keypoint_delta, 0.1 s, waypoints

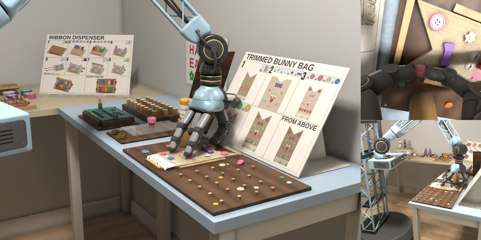R 82 414 1285, -2 100 -4, -71 -4 -70, 15, tips 0 -21 158, 30 117 163, 0 17 160, -30 116 163. Base. Camera 426, 0 26 97, 100 0 0

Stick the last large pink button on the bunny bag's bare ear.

R500499500503500503497499497t500499500i500500500m500501500r500501500 B499500500
